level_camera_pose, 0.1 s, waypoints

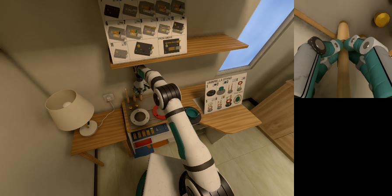R -59 696 674, 0 100 0, -100 0 1, 11, tips 0 -14 147, 14 -4 148, 8 11 148, -8 11 147, -12 -4 148. Camera 817, 0 75 66, 100 0 0
R485674418500600500400500501011t500500500i500500500m500500500r500500500l500500500

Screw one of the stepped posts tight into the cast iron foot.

R485674418499600500400499501000t500502499i496501498m498497498r502497499l505501498
